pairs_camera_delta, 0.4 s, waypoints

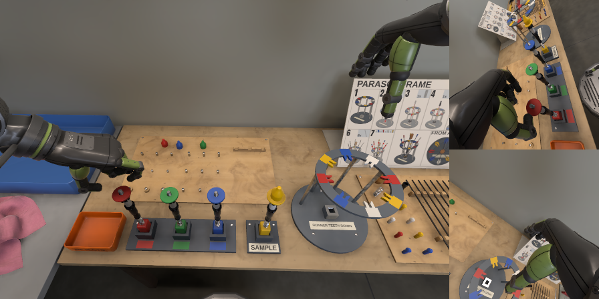R 252 -105 371, 0 66 75, 0 -75 66, 96, tips 15 -12 123, 21 106 124, 4 106 125, -13 107 122, -28 104 102. L -216 72 432, 0 66 75, -95 24 -21, 29, tips 16 -17 107, 16 -77 107, 6 -44 74, -10 -39 65, -21 -38 58. Base. Head 0 49. Camera 621, 0 -66 -75

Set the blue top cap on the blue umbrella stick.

R: position x=+0 y=+0 z=+0 | L: position x=+0 y=-6 z=-7 rotation rx=-0.2 ry=+0.0 rz=+0.0 thumb thumb_x=+1 thumb_y=+1 thumb_z=+0 index index_x=+0 index_y=+0 index_z=+0 middle middle_x=+0 middle_y=+0 middle_z=+0 ring ring_x=+0 ring_y=-1 ring_z=+1 little little_x=+0 little_y=-1 little_z=+1 | base forward=+0 left=+0 turn_left=+0.0
